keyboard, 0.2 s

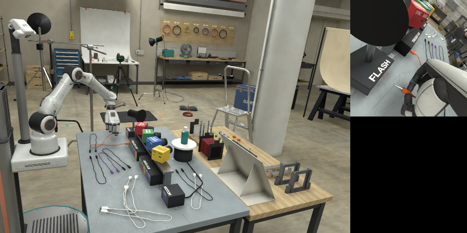R -406 802 1892, -4 100 9, 38 10 -92, 0, tips 25 52 154, 26 80 156, 9 64 90, -15 61 80, -32 59 73. Base. Camera 836, 2 31 95, 100 -8 0

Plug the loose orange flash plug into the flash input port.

> d12 f6 w6
